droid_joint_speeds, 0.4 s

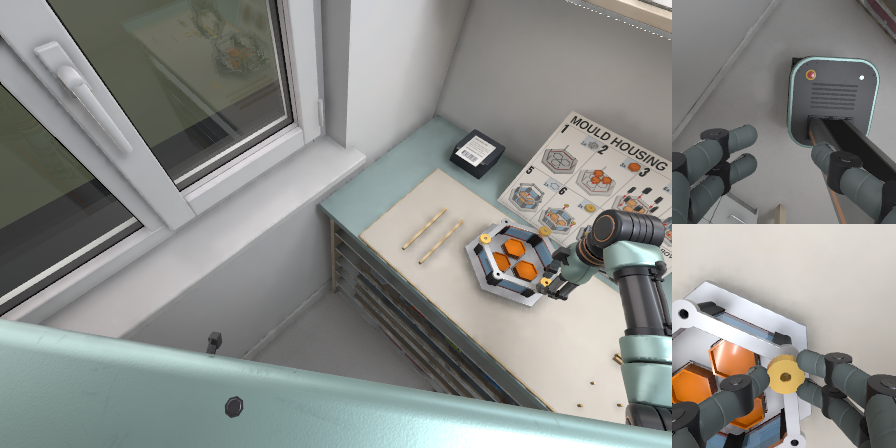R joints 9 31 84 30 -93 -167, 458 -435 122, 0 0 -100, -96 27 -1, 18, tips 0 -18 145, 12 17 146, -12 16 147. L joints -55 1 136 1 -81 91, 131 240 107, 0 0 -100, 0 -100 0, 38, tips 0 28 146, 12 -27 147, -12 -27 147. Torso joints 930. Base. Camera 118 9 826, 51 8 -86, 15 -99 0

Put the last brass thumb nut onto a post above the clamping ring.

[-0.01, -0.01, -0.02, -0.01, 0.03, -0.01, 0.97, 0.000, 0.000, 0.000, 0.000, 0.000, 0.000, 0.000, 0.000, 0.000, 0.00, 0.00, 0.00, 0.00, 0.00, 0.00, 0.70, 0.000, 0.000, 0.000, 0.000, 0.000, 0.000, 0.000, 0.000, 0.000, 0.000, 0.000, 0.000, 0.000]
